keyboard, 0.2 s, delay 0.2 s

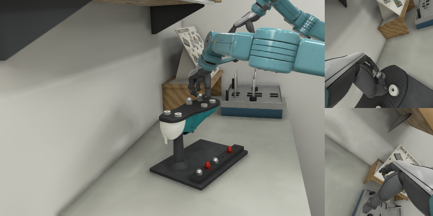R 335 117 1321, 0 100 0, -88 0 48, 96, tips 15 -12 123, 21 106 124, 4 106 125. L 118 274 1035, 0 100 -1, 57 0 -82, 13, tips 18 -27 107, 17 -66 108, 6 -44 64. Base. Camera 470, -1 28 96, 100 5 0

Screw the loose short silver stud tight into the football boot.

L> d1 q24 thumb 0 -3 0 index 1 3 0 middle 0 0 2
